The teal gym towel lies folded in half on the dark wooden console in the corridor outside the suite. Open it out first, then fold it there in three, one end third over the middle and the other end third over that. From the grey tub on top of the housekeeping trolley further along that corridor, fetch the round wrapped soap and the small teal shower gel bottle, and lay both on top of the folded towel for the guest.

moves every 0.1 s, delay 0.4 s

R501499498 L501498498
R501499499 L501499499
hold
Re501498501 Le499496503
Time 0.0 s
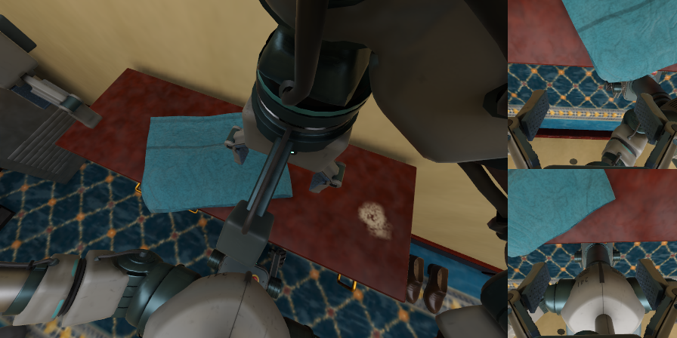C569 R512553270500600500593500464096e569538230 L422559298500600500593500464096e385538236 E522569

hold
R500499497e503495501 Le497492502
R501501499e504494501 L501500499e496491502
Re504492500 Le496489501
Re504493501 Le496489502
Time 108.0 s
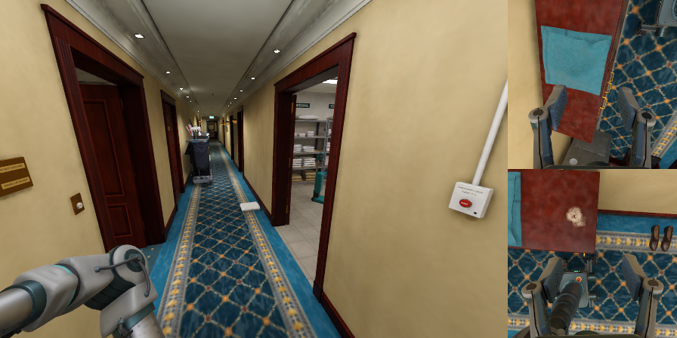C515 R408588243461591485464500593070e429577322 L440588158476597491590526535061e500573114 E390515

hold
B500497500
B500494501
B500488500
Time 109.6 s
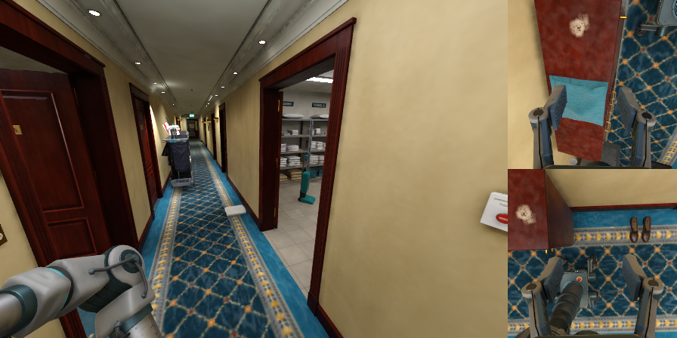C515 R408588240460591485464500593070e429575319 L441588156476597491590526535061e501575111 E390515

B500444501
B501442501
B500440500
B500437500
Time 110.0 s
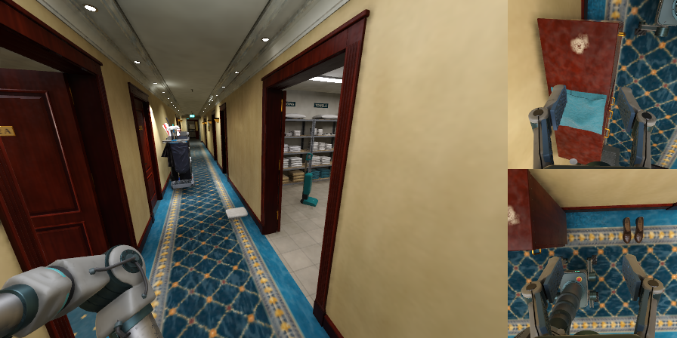C515 R408588240460591485464500593070e429575320 L441588156476597491590526535061e501575112 E390515

B500435501
B500433501
B500431500
B500429500
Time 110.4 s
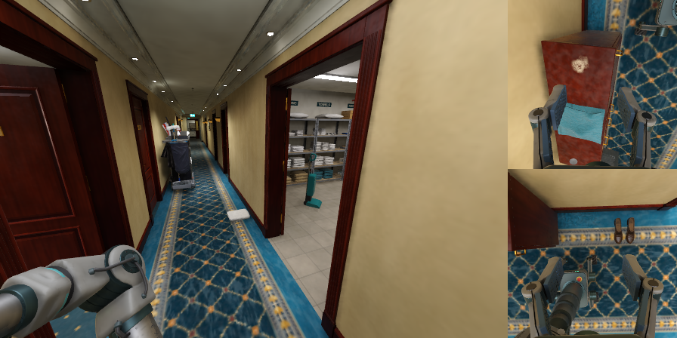C515 R408588240460591485464500593070e430575319 L441588156476597491590526535061e501575111 E390515

B500428501
B500428501
B500427501
B500427501
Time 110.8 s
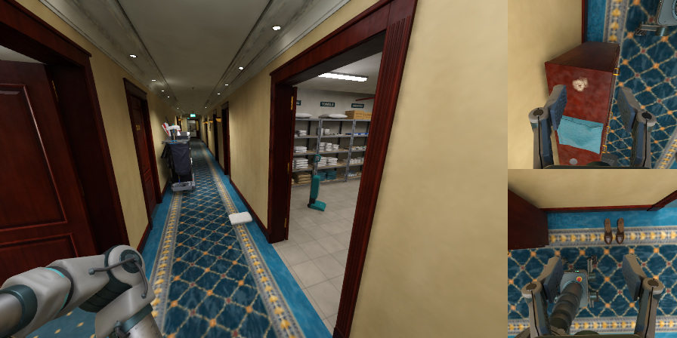C515 R408588240460591485464500593070e429575319 L441588156476597491590526535061e501575111 E390515

B500426500
B500426500
B500426501
B500426501
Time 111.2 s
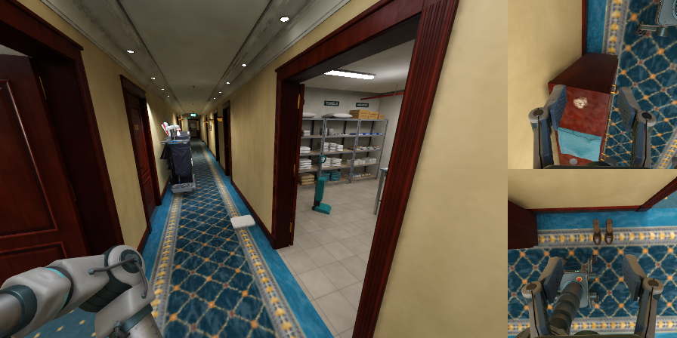C515 R409588240460591485464500593070e430575319 L441588156476597491590526535061e502575111 E390515

B500426500
B500427500
B500428501
B500429501
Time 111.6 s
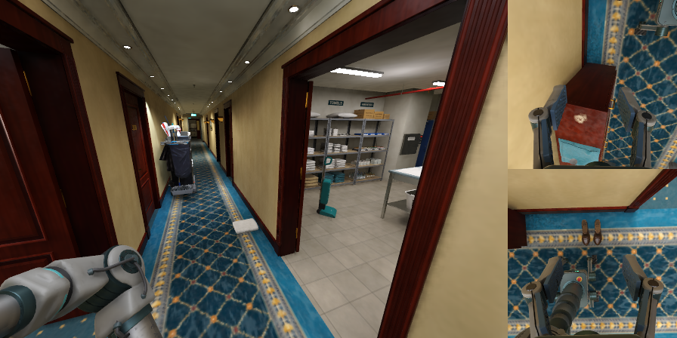C515 R409588239460591485464500593070e430575318 L441588155476597491590526535061e502575110 E390515

B500431501
B500433500
B500434500
B500435501
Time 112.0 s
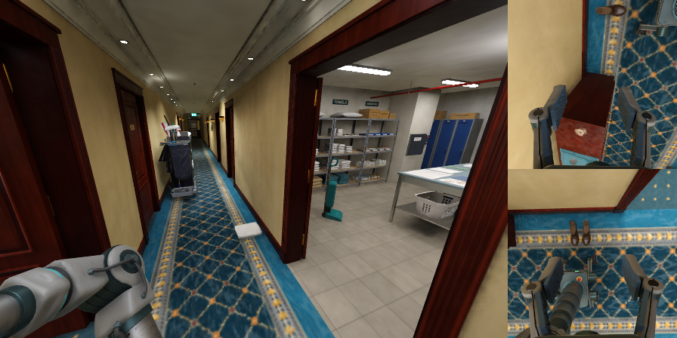C515 R409588239460591485464500593070e430575318 L441588155476597491590526535061e502575110 E390515

B500438501
B500440500
B500443500
B500445501
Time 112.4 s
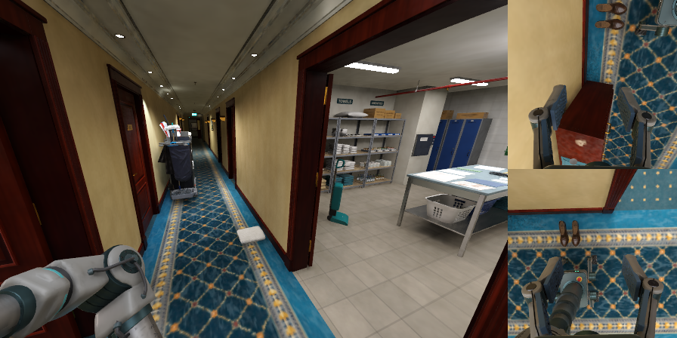C515 R409588239460591485464500593070e430575318 L441588155476597491590526535061e502575110 E390515

B500448501
B500451500
B500455500
B500458500
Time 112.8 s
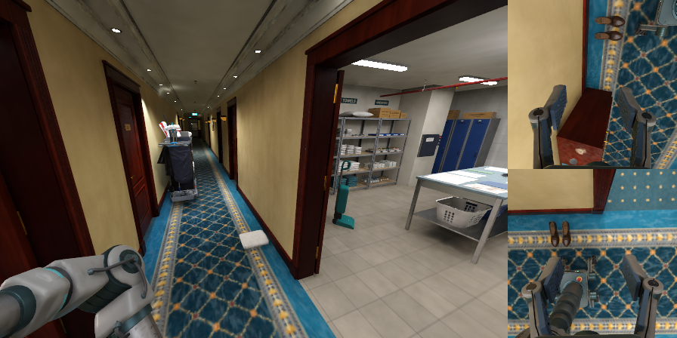C515 R409588239460591485464500593070e430575317 L441588155476597491590526535061e502575109 E390515

B500461500
B500464501
B501468501
B500471500
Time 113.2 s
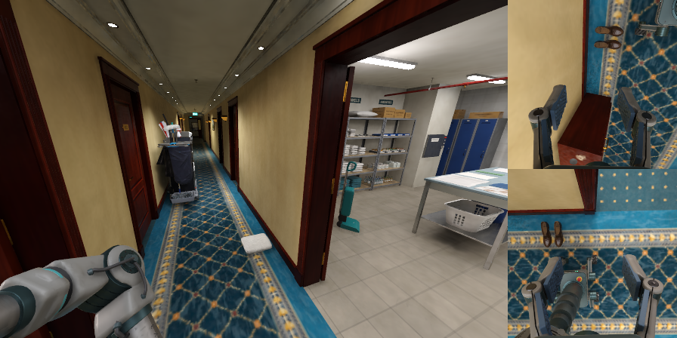C515 R409588239461591485464500593070e430575317 L441588155476597491590526535061e502575109 E390515

B500475500
B500479500
B500483500
B500487500
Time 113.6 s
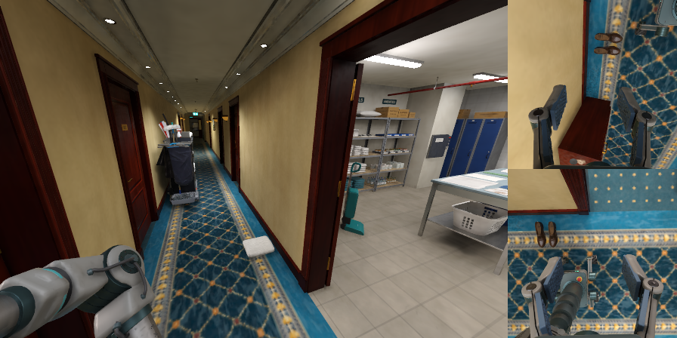C515 R409588239460591485464500593070e430575317 L441588155476597491590526535061e502575109 E390515

B500491500
B500495500
hold
B500497500
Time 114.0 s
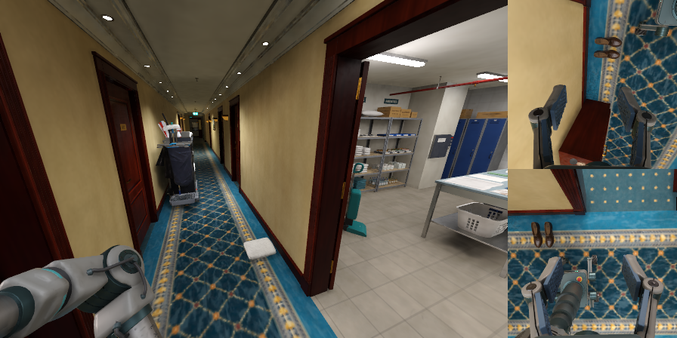C515 R409588239461591485464500593070e430574316 L442588155476597491590526535061e503575108 E390515

B500493500
B500489500
B500485500
B500480500
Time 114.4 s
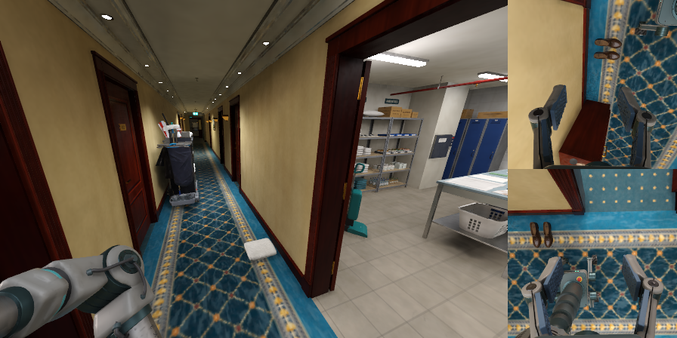C515 R409588238460591485464500593070e430574316 L442588154476597491590526535061e503575108 E390515

B500477500
B500474500
B500470500
B500467500
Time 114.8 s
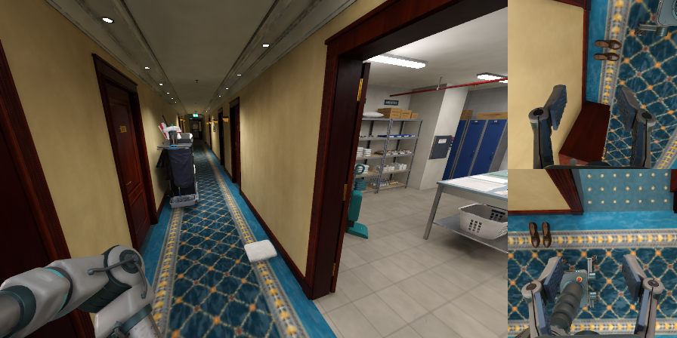C515 R408588240460591486464499593070e429575320 L441589156476597491590526535061e501575112 E390515

B500463500
B500460500
B500456500
B500453500
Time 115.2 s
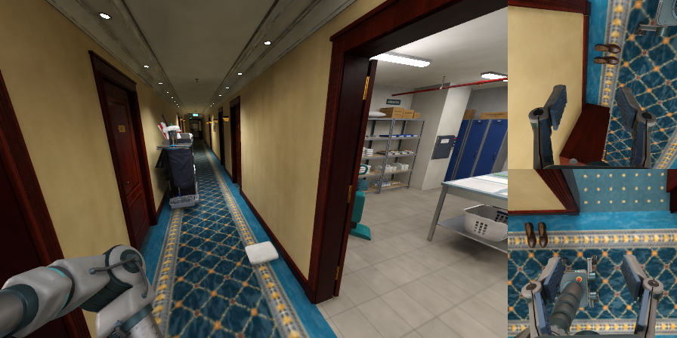C515 R408588240460591485464500593070e429575320 L441588156476597491590526535061e501574112 E390515

B500450500
B500447500
B500444500
B500441500
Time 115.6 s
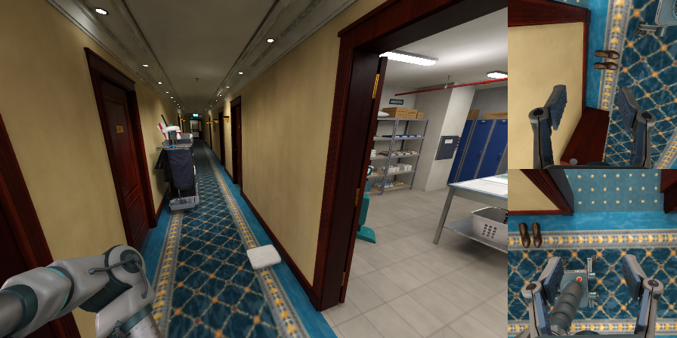C515 R408588240460591485464500593070e429575320 L441588156476597491590526535061e501575112 E390515

B500439500
B500437500
B500435500
B500434500
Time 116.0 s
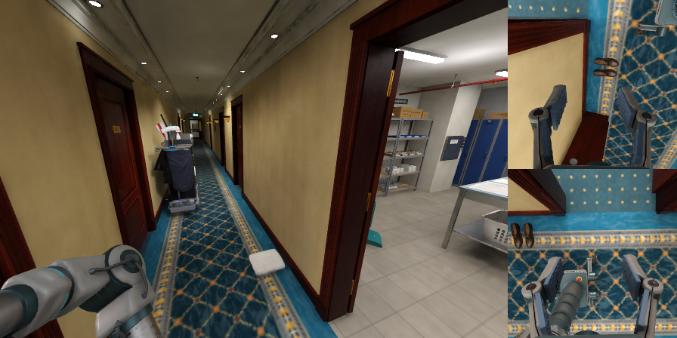C515 R408588240460591485464500593070e429575320 L441588156476597491590526535061e501575112 E390515

B500432500
B500430500
B500429500
B500428500
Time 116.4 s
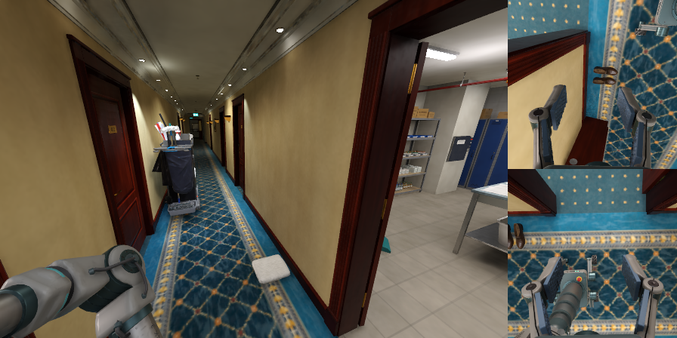C515 R408588240460591485464500593070e430575319 L441588156476597491590526535061e501575111 E390515

B500427500
B500426500
B500426500
B500426500
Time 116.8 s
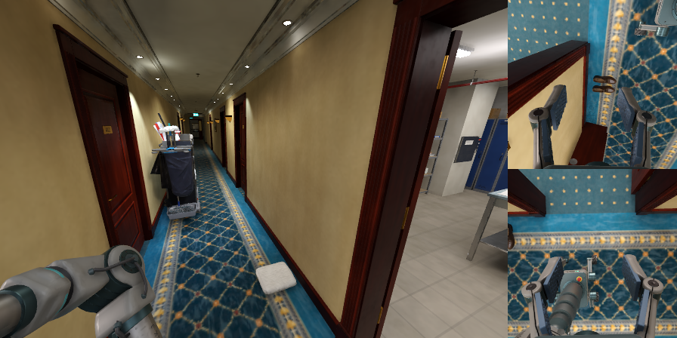C515 R408588240460591485464500593070e430575319 L441588156476597491590526535061e501575111 E390515

B500426500
B500426500
B500426500
B500427500
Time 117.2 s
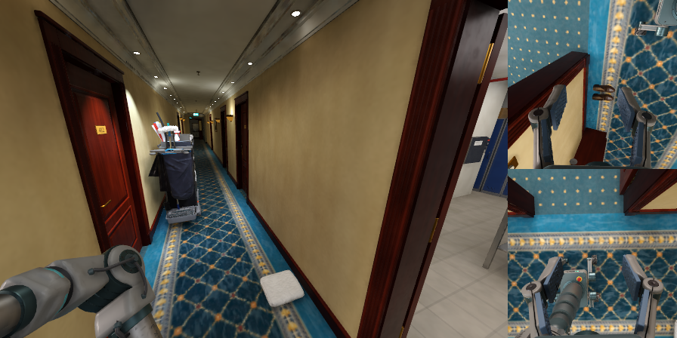C515 R409588240460591485464500593070e430575319 L441588155476597491590526535061e502575111 E390515

B500428500
B500429500
B500430500
B500432500
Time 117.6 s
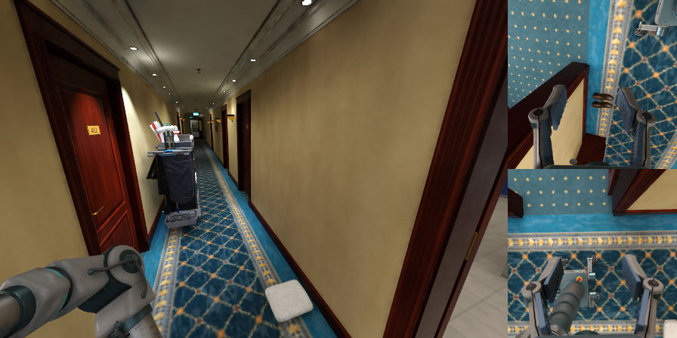C515 R409588239460591485464500593070e430575318 L441588155476597491590526535061e502575110 E390515

B500434500
B500435500
B500437500
B500440500
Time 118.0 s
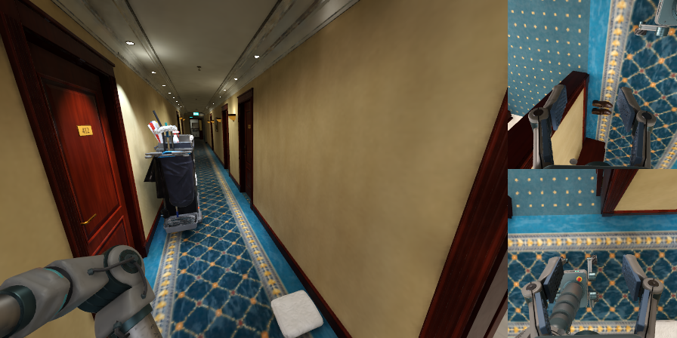C515 R409588239460591485464500593070e430575318 L441588155476597491590526535061e502575110 E390515

B500443499
B500445499
B500447500
B500450500
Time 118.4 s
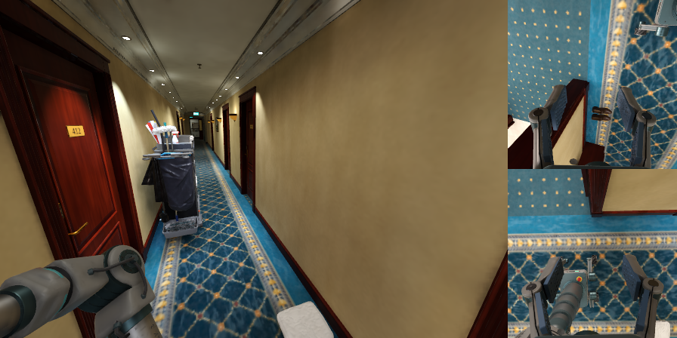C515 R409588239460591485464500593070e430575318 L441588155476597491590526535061e502575110 E390515

B500453500
B500457500
B500460500
B500464500
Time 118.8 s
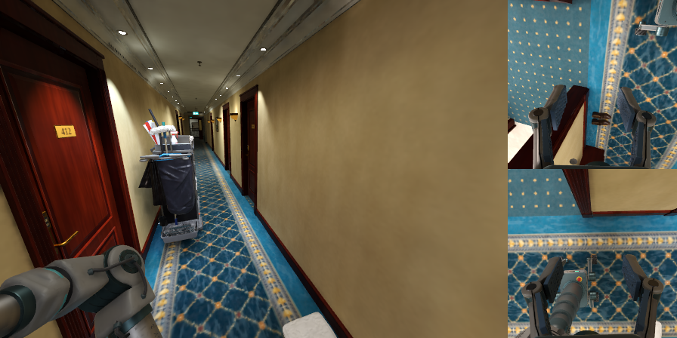C515 R409588239460591485464500593070e430575317 L441588155476597491590526535061e502575109 E390515

B500467500
B500471500
B500474500
B500478500
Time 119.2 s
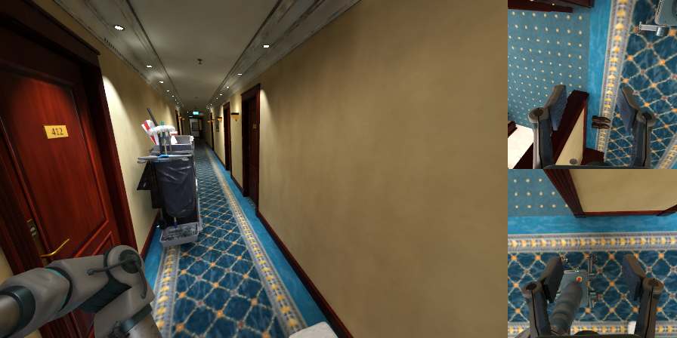C515 R409588239461591485464500593070e430575317 L441588155476597491590526535061e503575109 E390515

B500482500
B500486500
B500490500
B500494500
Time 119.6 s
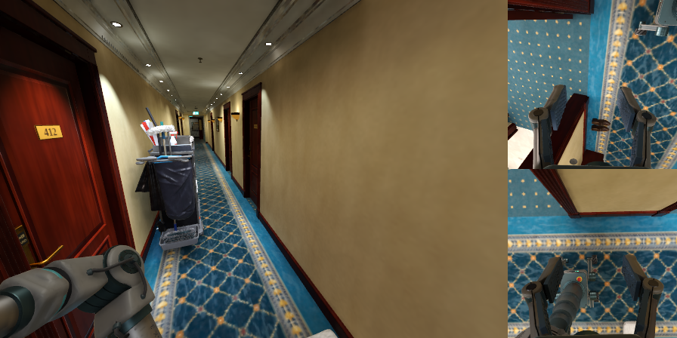C515 R409588239460591485464500593070e430574317 L441588155476597491590526535061e503575109 E390515

B500497500
B500497500
B500495500
B500491500
